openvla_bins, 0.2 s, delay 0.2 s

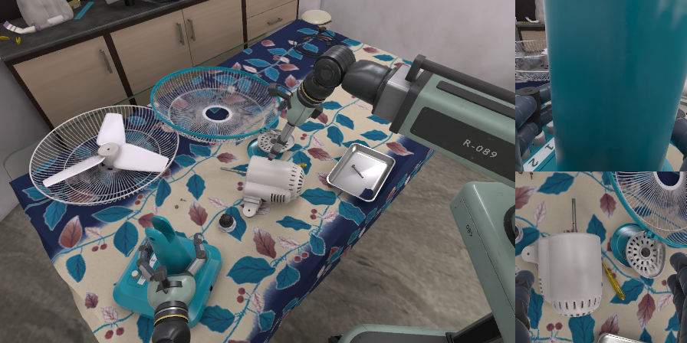R 55 -103 784, -36 37 86, 25 -85 47, 126, tips 0 -75 146, 12 74 147, -12 74 147. L -187 158 681, -20 -64 74, 98 -16 12, 87, tips 0 56 145, 12 -47 147, -12 -49 146. Camera 1488, -2 -66 -75

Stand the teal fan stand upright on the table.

128 128 128 128 128 128 255 128 128 128 128 128 128 128 128 128 130 132 117 128 128 128 166 128 128 128 128 128 128 128 128 128
